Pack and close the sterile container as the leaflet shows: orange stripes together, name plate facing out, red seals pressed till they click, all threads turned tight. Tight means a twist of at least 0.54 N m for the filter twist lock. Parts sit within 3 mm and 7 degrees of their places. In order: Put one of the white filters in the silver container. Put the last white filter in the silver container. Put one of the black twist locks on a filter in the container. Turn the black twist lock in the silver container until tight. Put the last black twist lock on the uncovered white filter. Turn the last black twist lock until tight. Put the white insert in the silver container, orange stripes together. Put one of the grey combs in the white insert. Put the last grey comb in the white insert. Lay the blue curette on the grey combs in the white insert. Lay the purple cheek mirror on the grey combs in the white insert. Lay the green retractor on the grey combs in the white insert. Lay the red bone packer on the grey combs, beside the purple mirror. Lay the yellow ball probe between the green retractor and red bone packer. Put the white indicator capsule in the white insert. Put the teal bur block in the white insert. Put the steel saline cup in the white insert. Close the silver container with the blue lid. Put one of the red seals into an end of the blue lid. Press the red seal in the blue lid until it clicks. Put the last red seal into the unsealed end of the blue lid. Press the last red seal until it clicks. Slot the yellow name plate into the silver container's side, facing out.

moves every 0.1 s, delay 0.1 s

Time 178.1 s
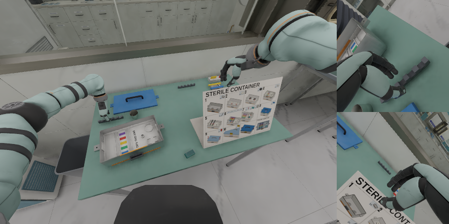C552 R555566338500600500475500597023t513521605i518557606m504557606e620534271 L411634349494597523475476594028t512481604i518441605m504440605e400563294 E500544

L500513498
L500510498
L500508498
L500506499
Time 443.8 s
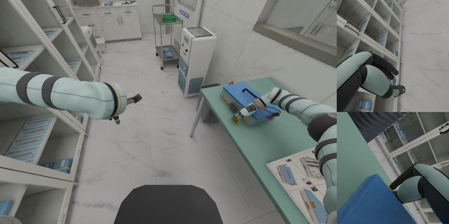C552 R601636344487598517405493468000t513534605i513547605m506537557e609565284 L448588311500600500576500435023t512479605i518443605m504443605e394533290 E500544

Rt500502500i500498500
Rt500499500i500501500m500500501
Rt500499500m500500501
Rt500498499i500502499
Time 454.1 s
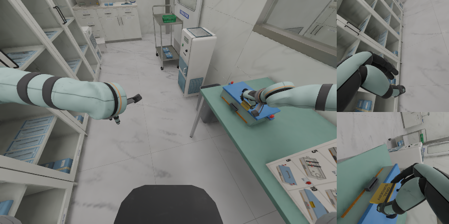C552 R600603347542590515466499594031t513509605i513569606m506537557e622526264 L448588311500600500576500435023t512479605i518443605m504443605e394533290 E500544

R501490543500500501500
R501513540
R501531529500499500500
R501540514e487521526
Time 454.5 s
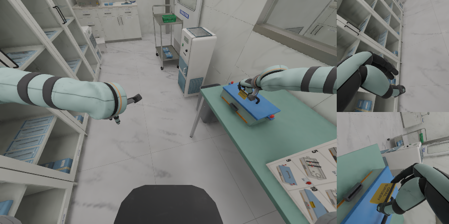C552 R601603363541590515466500594031t513510605i513569606m506537557e616525273 L448588311500600500576500435023t512479605i518443605m504443605e394533290 E500544

R500541503e492523516
R500533498
R500523497
R499511498
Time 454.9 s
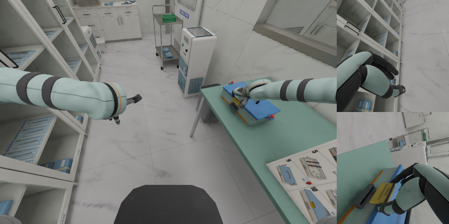C552 R602619366541590515465500594031t513510605i513569606m506537557e613535281 L448588311500600500576500435023t512479605i518443605m504443605e394533290 E500544

hold
R499499499
hold
R500498499501500499500
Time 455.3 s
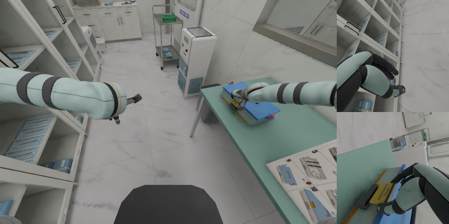C552 R602621366541590515465500594031t513510605i513569606m506537557e613537281 L448588311500600500576500435023t512479605i518443605m504443605e394533290 E500544

R500500498504500494500
R500502498508500489500
R501503498510499487500
R501505498511499486500
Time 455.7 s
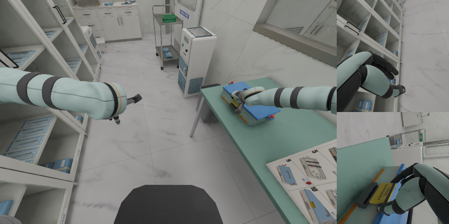C552 R602622366551583522465496594031t513510605i513569606m506537557e614540281 L448588311500600500576500435023t512479605i518443605m504443605e394533290 E500544

R500506498511499486500
R500506498509499488500
R499503499505499493500
R499500499
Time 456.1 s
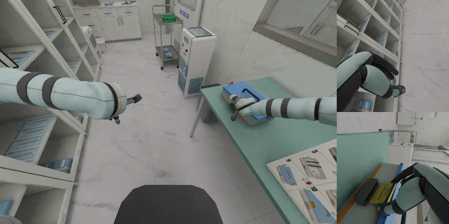C552 R603625366564569534462490592031t513510605i513569606m506537557e614548281 L448588311500600500576500435023t512479605i518443605m504443605e394533290 E500544

R500498499501500499500
hold
hold
R499499499
R499500498
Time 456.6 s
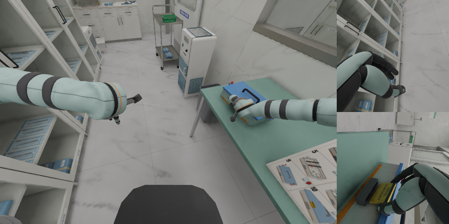C552 R603625366565567535462490592031t513510605i513569606m506537557e614549281 L448588311500600500576500435023t512479605i518443605m504443605e394533290 E500544

R498500498
R498500498
R497500498
R497499498
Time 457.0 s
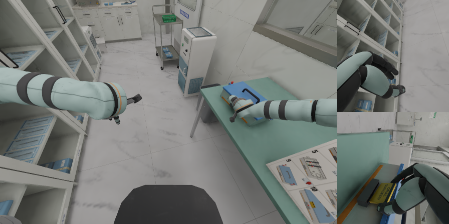C552 R602625365565567535462490592031t513510605i513569606m506537557e614549281 L448588311500600500576500435023t512479605i518443605m504443605e394533290 E500544

R497499498
R497499498
R497499498
R497499498
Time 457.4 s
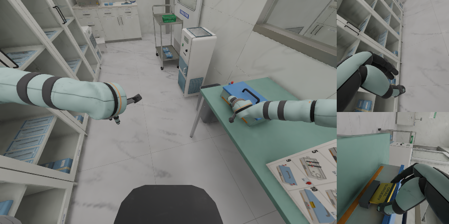C552 R601626365565567535462490592031t513510605i513569606m506537557e614550281 L448588311500600500576500435023t512479605i518443605m504443605e394533290 E500544

R497499498
R497499498
hold
hold
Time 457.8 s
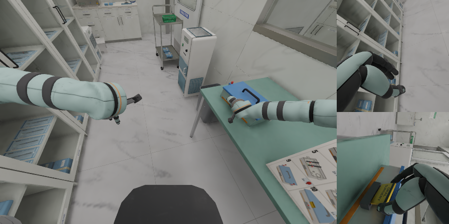C552 R600626365565567535462490592031t513510605i513569606m506537557e614550281 L448588311500600500576500435023t512479605i518443605m504443605e394533290 E500544

hold
R504497500495499511500e502490498
R507496502491498521500e506483493
R507495502492498520500e505487494
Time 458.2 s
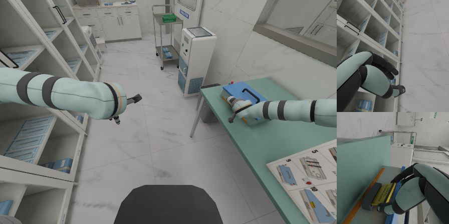C552 R601626365560573533462490592031t513510605i513569606m506537557e614548281 L448588311500600500576500435023t512479605i518443605m504443605e394533290 E500544

R506496501495499516500e502491497
R505497500496500512500e500493499
R505497499496500510500
R504497498497500507500
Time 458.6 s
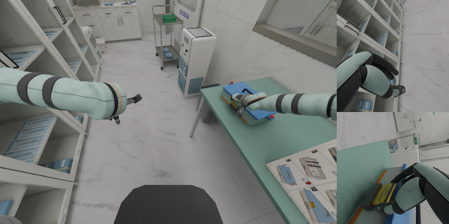C552 R603626366539588526463489592031t513510605i513569606m506537557e616543279 L448589311500600500576500435023t512479605i518443605m504443605e394533290 E500544

R503498498499501504500
R503499498
hold
R500500499
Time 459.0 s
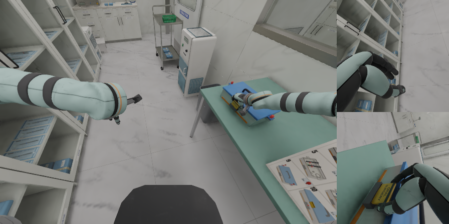C552 R604626365533592524465489593030t513510605i513569606m506537557e616542278 L448589311500600500576500435023t512479605i518443605m504443605e394533290 E500544

R500501499499500500500
R499501500497500499500
R499501501495500498500
R499501502493500498500
